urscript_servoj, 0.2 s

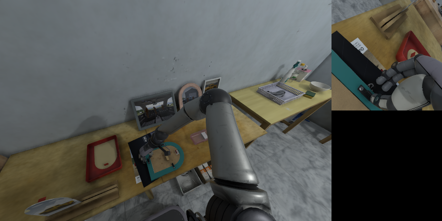R joints 115 26 26 107 6 -17 -106, 413 -33 53, 0 0 -100, 1 100 0, 14, tips 12 26 104, 20 53 105, 5 52 105, -8 34 55. Torso joints 745. Base. Head -22 44. Camera 127 -32 682, 67 -27 -69, -37 -93 0
servoj([2.0009, 0.4511, 0.4603, 1.8694, 0.1127, -0.2988, -1.8430])
rq_move(211)
set_thumb([0.012, 0.026, 0.104])
set_index([0.020, 0.053, 0.105])
set_middle([0.005, 0.052, 0.105])
set_ring([-0.008, 0.034, 0.055])
set_torso([0.745])
set_base([0.000, 0.000, 0.0000])
set_head([-0.3802, 0.7645])

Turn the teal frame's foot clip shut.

servoj([1.9665, 0.4535, 0.4682, 1.8553, 0.1037, -0.2859, -1.8576])
set_thumb([0.013, 0.026, 0.105])
set_index([0.020, 0.052, 0.105])
set_head([-0.3773, 0.7652])
